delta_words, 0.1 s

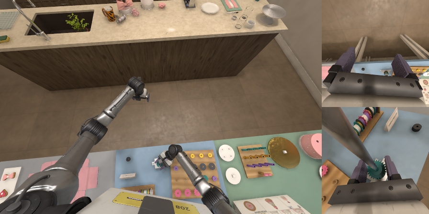R -10 905 -93, -63 54 -56, -66 0 75, 46. L -142 730 353, 0 100 0, 99 0 -15, 94. Base. Camera 1002, 0 93 36, 100 0 0

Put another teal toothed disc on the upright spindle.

R down 10 tipright 1 open 15 L right 0 B500500500
